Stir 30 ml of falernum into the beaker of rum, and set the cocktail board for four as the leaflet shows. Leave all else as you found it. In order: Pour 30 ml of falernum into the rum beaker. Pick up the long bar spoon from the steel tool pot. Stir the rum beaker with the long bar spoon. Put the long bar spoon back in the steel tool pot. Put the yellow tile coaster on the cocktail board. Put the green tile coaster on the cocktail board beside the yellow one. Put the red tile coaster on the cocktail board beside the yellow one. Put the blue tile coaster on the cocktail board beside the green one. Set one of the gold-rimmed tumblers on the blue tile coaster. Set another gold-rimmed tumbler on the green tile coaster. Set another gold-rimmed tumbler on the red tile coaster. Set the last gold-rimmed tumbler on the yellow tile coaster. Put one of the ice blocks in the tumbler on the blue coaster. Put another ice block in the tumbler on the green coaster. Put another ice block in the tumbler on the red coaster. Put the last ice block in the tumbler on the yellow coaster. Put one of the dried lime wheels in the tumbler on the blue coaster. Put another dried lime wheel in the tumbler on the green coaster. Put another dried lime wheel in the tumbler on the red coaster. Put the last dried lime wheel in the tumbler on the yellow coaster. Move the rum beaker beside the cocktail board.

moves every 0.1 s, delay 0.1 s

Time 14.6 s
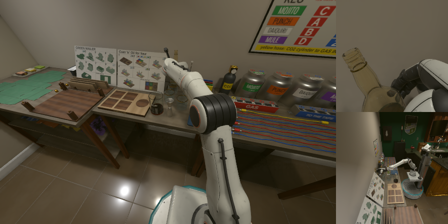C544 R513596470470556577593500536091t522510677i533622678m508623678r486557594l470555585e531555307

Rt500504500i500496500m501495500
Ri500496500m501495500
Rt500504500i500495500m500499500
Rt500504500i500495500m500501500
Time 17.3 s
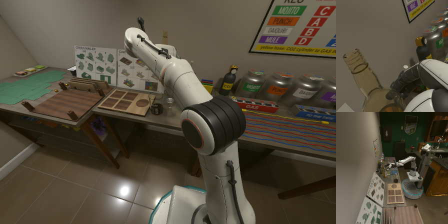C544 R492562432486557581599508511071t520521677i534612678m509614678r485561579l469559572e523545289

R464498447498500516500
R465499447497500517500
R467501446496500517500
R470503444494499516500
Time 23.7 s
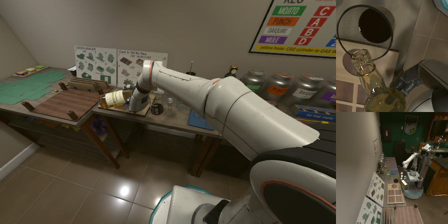C544 R444594379421524557512596476070t517524676i536613678m510616678r485561579l469559572e542534259

hold
hold
hold
hold
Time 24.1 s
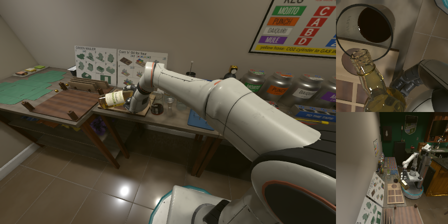C544 R444595379421522557510597476070t517524676i536613678m510616678r485561579l469559572e542534259

hold
hold
hold
hold
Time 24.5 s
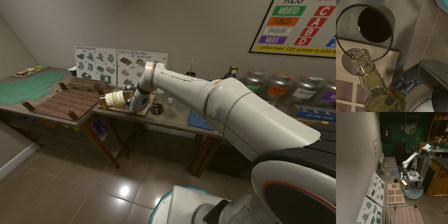C544 R444595379421522557510597476070t517524676i536613678m510616678r485561579l469559572e542534259

R501497499499500503500
R501498499
hold
R501498499500500502500
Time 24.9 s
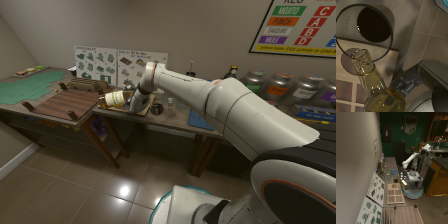C544 R444595379420522556509596475070t517524676i536613678m510616678r485561579l469559572e542534259

hold
hold
hold
hold
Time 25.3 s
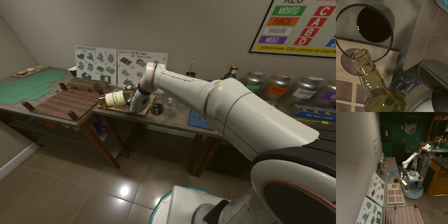C544 R444595379420522557509597476070t517524676i536613678m510616678r485561579l469559572e542534259

hold
hold
hold
hold
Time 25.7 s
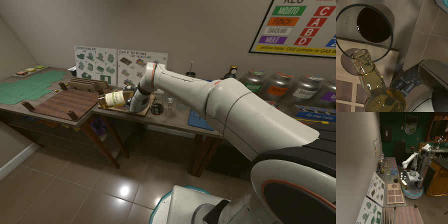C544 R444595379420522557509597476070t517524676i536613678m510616678r485561579l469559572e542534259

R500497498500500503500
hold
hold
hold
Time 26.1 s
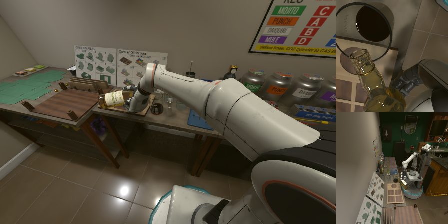C544 R444595379420521557508597476070t517524676i536613678m510616678r485561579l469559572e542534259

hold
hold
hold
hold
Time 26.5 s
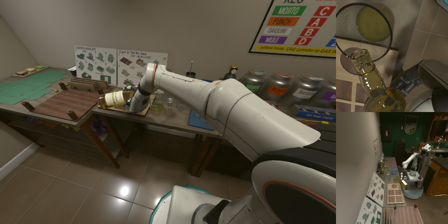C544 R444595379420521557508597476070t517524676i536613678m510616678r485561579l469559572e542534259

hold
hold
hold
hold
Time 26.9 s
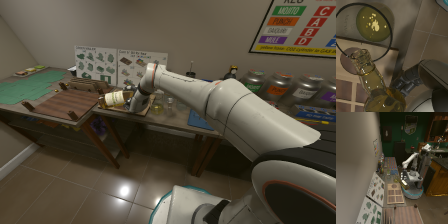C544 R444595379420521557508597476070t517524676i536613678m510616678r485561579l469559572e542534259

hold
hold
hold
R501496499499500503500
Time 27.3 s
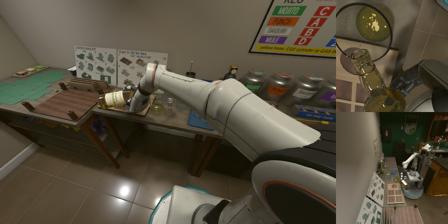C544 R444595379420521557508597476070t517524676i536613678m510616678r485561579l469559572e542534259

hold
hold
hold
hold
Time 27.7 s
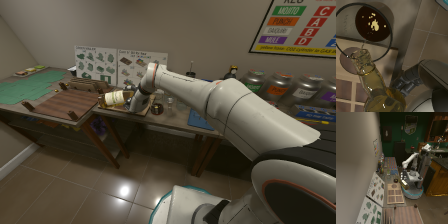C544 R444595379420520556507597475070t517524676i536613678m510616678r485561579l469559572e542534259

hold
hold
hold
hold
